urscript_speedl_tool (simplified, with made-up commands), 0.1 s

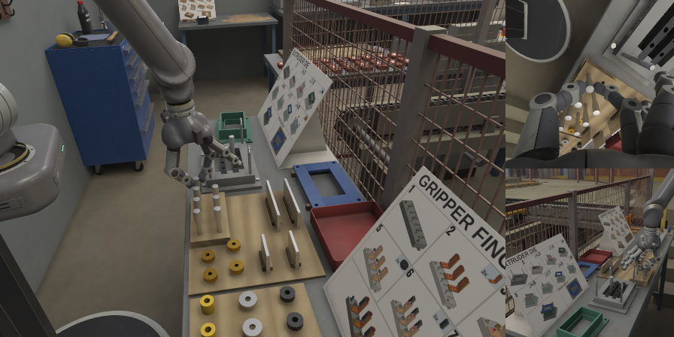R -162 467 725, 4 100 3, 78 -5 62, 10, tips 0 -18 175, 30 114 165, 0 16 177, -30 112 167. Base. Camera 1427, -2 53 85, 100 4 0

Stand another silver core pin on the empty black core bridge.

speedl(in_tool([0.000, 0.000, 0.000, 0.00, 0.00, 0.00]), a=5)
rq_move(255)
set_thumb([0.000, 0.000, 0.000])
set_index([0.000, -0.023, 0.018])
set_middle([0.000, 0.000, 0.000])
set_ring([0.000, -0.006, 0.014])
set_base([0.000, 0.000, 0.00])
